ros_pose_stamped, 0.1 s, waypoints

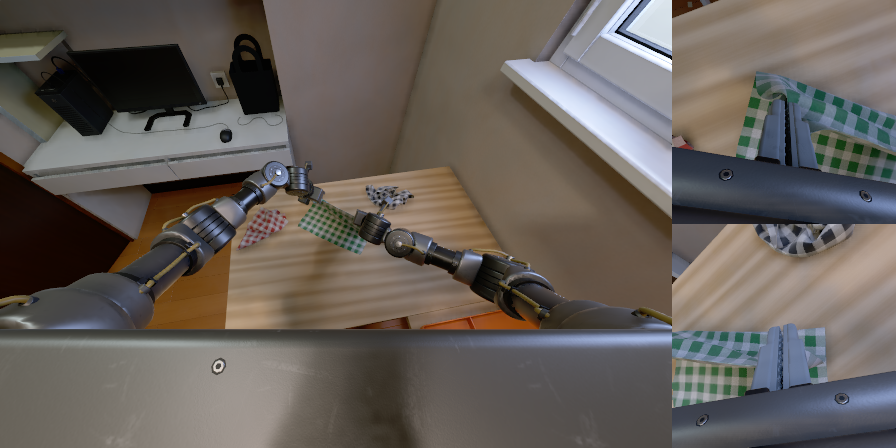R 578 -120 122, 67 -6 -74, -29 -94 -19, 2. L 676 84 116, 41 -17 -89, -42 -91 -2, 2. Base. Head 0 58. Camera 119 0 815, 53 0 -85, 0 -100 0
right_pose: {position: {x: 0.5782, y: -0.1195, z: 0.1222}, orientation: {x: -0.918, y: 0.171, z: -0.357, w: 0.035}}
right_gripper: {position: 0.0019}
left_pose: {position: {x: 0.6762, y: 0.0842, z: 0.1164}, orientation: {x: 0.950, y: -0.209, z: 0.227, w: 0.040}}
left_gripper: {position: 0.0020}
base: {forward: 0.0000, left: 0.0000, turn_left: 0.000}
head: {pan: 0.000, tilt: 1.014}

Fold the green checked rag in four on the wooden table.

right_pose: {position: {x: 0.6167, y: -0.1396, z: 0.1537}, orientation: {x: -0.917, y: 0.162, z: -0.362, w: 0.039}}
right_gripper: {position: 0.0039}
left_pose: {position: {x: 0.7044, y: 0.0694, z: 0.1438}, orientation: {x: 0.937, y: -0.188, z: 0.292, w: 0.048}}
left_gripper: {position: 0.0040}
head: {pan: -0.009, tilt: 1.012}
